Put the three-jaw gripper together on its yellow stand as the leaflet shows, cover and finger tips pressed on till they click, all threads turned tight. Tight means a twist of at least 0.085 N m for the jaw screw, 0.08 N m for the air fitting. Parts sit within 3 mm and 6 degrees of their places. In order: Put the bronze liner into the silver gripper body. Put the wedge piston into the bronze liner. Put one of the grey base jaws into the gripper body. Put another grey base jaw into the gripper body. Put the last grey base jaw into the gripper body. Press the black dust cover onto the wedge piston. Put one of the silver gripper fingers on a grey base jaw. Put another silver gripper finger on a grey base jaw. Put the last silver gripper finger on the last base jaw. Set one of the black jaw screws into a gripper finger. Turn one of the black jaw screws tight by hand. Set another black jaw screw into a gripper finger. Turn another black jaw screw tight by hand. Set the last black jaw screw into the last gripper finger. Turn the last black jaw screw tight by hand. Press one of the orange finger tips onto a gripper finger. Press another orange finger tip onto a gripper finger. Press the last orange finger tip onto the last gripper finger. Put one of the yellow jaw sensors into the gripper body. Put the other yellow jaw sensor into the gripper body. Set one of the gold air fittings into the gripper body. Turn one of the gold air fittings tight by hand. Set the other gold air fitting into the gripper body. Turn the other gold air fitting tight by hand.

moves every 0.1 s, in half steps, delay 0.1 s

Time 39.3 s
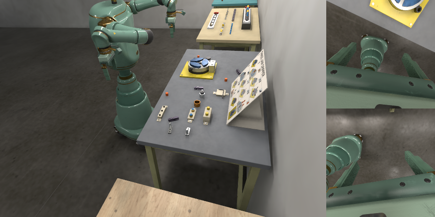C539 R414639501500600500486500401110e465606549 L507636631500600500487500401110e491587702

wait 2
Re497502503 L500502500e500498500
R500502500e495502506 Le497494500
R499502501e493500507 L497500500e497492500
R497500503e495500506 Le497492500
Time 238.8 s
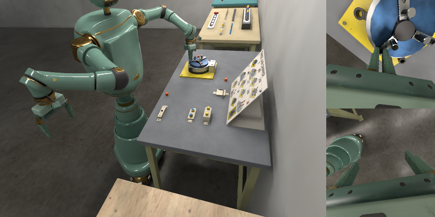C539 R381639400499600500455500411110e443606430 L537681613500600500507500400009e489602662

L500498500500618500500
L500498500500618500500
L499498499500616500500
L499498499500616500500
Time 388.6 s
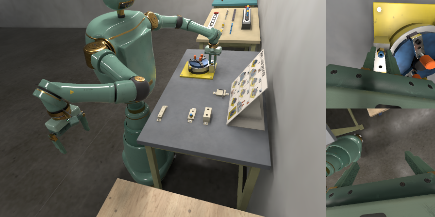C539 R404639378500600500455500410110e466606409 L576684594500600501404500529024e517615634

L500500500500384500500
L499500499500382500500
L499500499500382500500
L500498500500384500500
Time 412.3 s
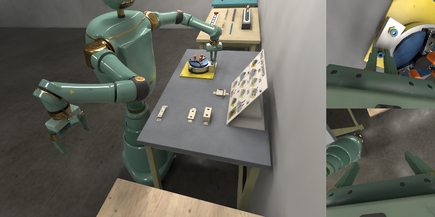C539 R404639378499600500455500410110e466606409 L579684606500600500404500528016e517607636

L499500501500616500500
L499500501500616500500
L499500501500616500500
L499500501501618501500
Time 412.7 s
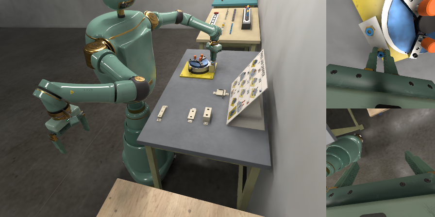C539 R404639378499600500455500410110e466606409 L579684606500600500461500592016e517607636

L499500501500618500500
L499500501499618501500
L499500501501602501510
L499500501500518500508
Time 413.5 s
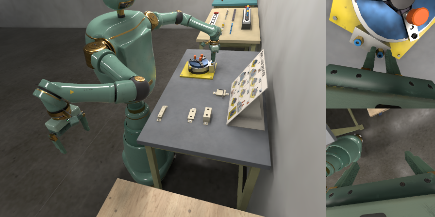C539 R404639378500600500455500410110e466606409 L579684606500600500476500597024e517608636

L500500500500384500500
L500498500500382500500
L497500500500382500500
L500498500500382500500
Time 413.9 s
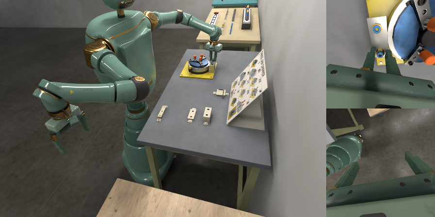C539 R404639378500600500455500410110e466606409 L579684606500600500414500552024e517607636

L500498500501382501500
L500500500501384501500
L500500500500384500500
L499500499500382500500
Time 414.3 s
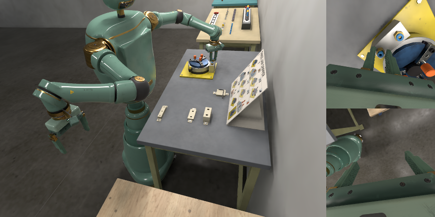C539 R404639378499600500455500410110e466606409 L579684606500600500411500455024e517607636

L497498500500382500500
L500498500501384499500
L500498500501384499500
L500500500500382500500
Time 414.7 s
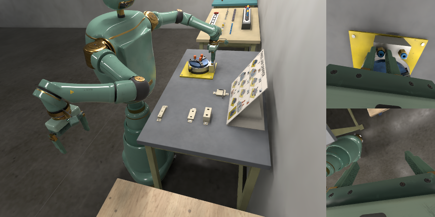C539 R404639378500600500455500410110e466606409 L579684606500600500480500402024e517606636

L500500500500382500500
L500500500500384500500
L500500500500384500500
L499498501500382500500
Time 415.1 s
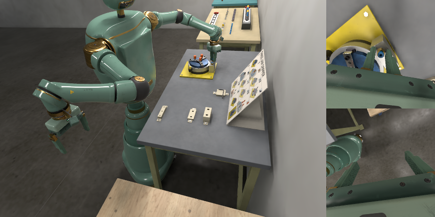C539 R404639378500600500455500410110e466606409 L579684606500600500555500416024e517606636

L497498500501382499500
L500500500501382499500
L500500500499392499500
L500498500499432499500
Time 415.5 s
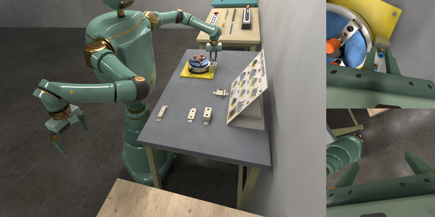C539 R404639378500600500455500410110e466606409 L579684606500600500600500491024e517606636

hold
hold
hold
L500500500500550500476e504494498
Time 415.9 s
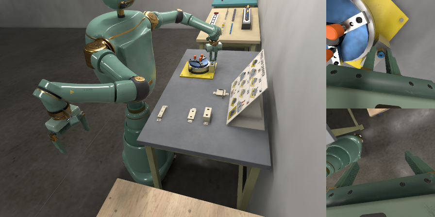C539 R404639378500600500455500410110e466606409 L579684606501600500599499510024e517606636

L499500501500600500500
L497500500500616500500
L497500500500618500500
L497500500500618500500
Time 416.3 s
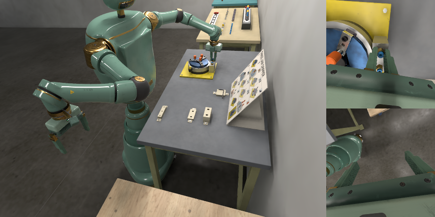C539 R404639378499600500455500410110e466606409 L580684606501600499575499434016e517605636

L497500500501618501500
L497500500501618501500
L497500500500616500500
L497500500501616501500
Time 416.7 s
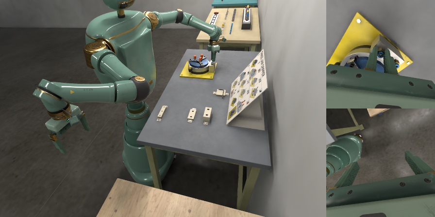C539 R404639378499600500455500410110e466606409 L580684606501600499495499400016e517606636

L496500502501618501500
L496500502499618501500
L496500502500618503500
L496500502501616501500
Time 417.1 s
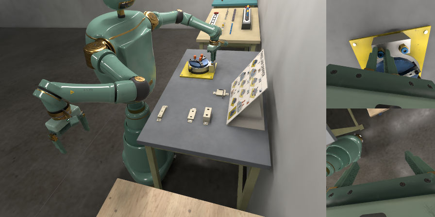C539 R404639378499600500455500410110e466606409 L580684606500600500419500442016e517607636

L496500502500616500500
L497500503500618500500
L497500503501618501500
L497500503501618501500
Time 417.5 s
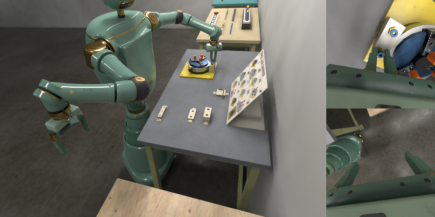C539 R404639378499600500455500410110e466606409 L579684606500600500401500516016e517607636

L499500501500618500500e504496498
L499500501500618500500
L497500503500616500500
L497500503500616500500
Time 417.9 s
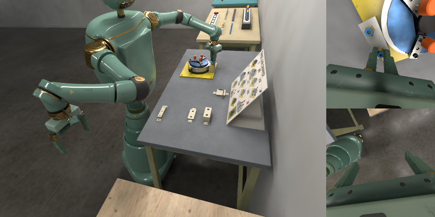C539 R404639378499600500455500410110e466606409 L579684606500600500461500592016e517607636

L499500501501618501500
L499500501501618501500
L499500501500600500510
L499500501500518500508
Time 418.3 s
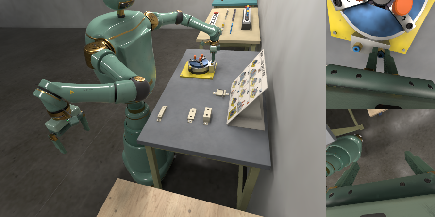C539 R404639378500600500455500410110e466606409 L579684606500600500544500590025e517608636

L499500501500430500500
L500498500500390500500
L500498500500382500500
L499500499500382500500
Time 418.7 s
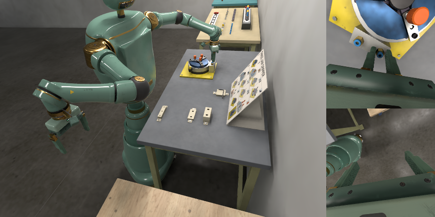C539 R404639378500600500455500410110e466606409 L579684607500600500476500597024e517607636

L499500499500382500500
L500498500500382500500
L500498500500384500500
L500500500500384500500
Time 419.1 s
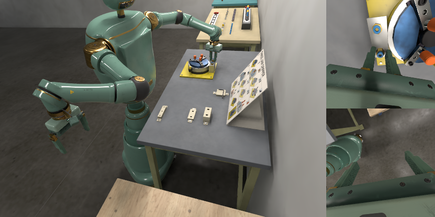C539 R404639378500600500455500410110e466606409 L579684606500600500409500542024e517607636

L500500500500382500500
L500498500501382501500
L497498500501384501500
L497500500500382500500e503490500
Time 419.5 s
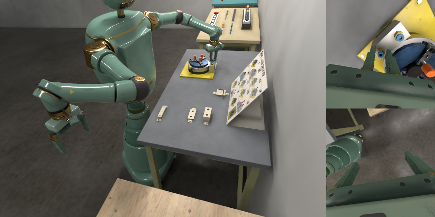C539 R404639378500600500455500410110e466606409 L579684606499600500411499455024e517607636

L499500501500382500500
L500498500500384500500
L500500500500384500500
L500500500501382499500
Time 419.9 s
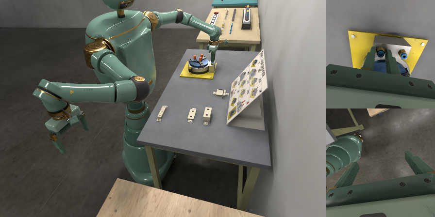C539 R404639378500600500455500410110e466606409 L579684606500600499480499402024e517606636

L500498500501382499500
L500498500500384500500
L500500500500384500500
L500500500500382500500
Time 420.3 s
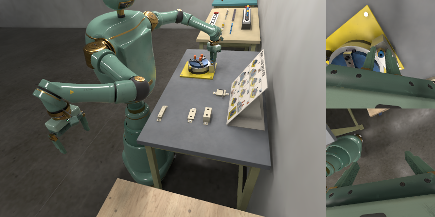C539 R404639378500600500455500410110e466606409 L579684606500600500564500423024e517606636

L500498500500382500500
L497498500500382500500
L497500500500392500500
L500500500501434499500
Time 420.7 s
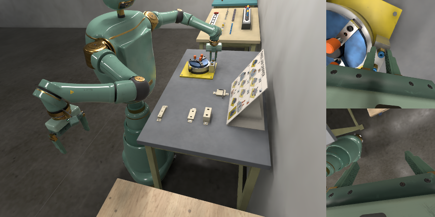C539 R404639378500600500455500410110e466606409 L579684606500600500600500500024e517606636

L500500500501478499500
hold
hold
L499498501499550501476
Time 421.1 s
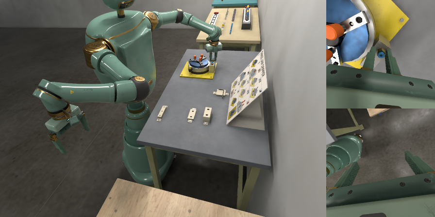C539 R404639378500600500455500410110e466606409 L579684606500600500599500510024e517606636

L500498500499600501500
L497500500500616500500
L497500500500618500500
L497500500499618501500
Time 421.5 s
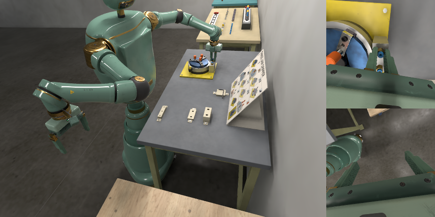C539 R404639378499600500455500410110e466606409 L580684606501600500582499443016e517606636

L497500500499618501500
L497500500500616500500e504496498
L497500500500616500500
L497500500500618503500
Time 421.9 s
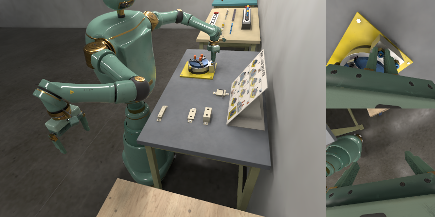C539 R404639378499600500455500410110e466606409 L580684606501600499495500400016e517606636

L496500502501618501500
L496500502500616500500
L496500502499616501500
L497500500501618501500
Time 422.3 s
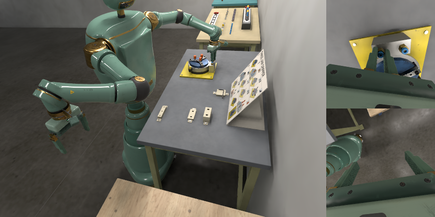C539 R404639378499600500455500410110e466606409 L580684606500600500426500433016e517606636

L497500500501618501500
L499500501499618501500
L497500503499616501500
L497500503501616501500
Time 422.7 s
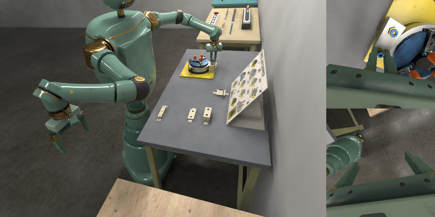C539 R404639378500600500455500410110e466606409 L579684606500600500404500527016e517607636

L497500503500618500500
L499500501500618500500
L499498501501616501500
L499498501500616500500
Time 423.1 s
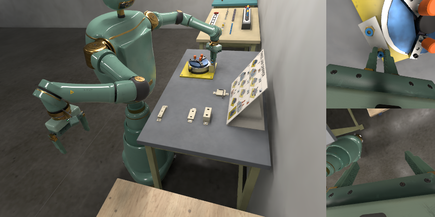C539 R404639378500600500455500410110e466606409 L579685606500600500451500587016e517608636

L499498501500618500500e503494500
L499498501500618500500
L499498501500600500510
L499498501500518500508
